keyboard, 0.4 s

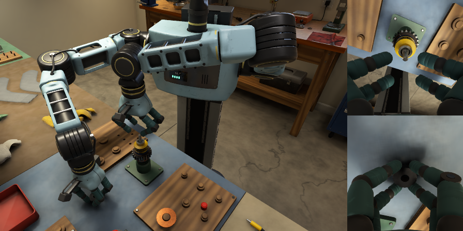R -233 590 372, 0 100 0, -94 0 34, 9, tips 20 -12 130, 19 14 130, -19 12 130, -19 -13 129. L -101 434 481, 1 100 0, -94 1 34, 29, tips 19 23 109, 19 -23 109, -19 -23 109, -19 23 109. Base. Camera 1467, 0 61 79, 100 0 0

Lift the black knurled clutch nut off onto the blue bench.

R> f1 x9 thumb 0 -4 2 index 0 6 2 middle 0 5 2 ring 0 -5 2 L> w1
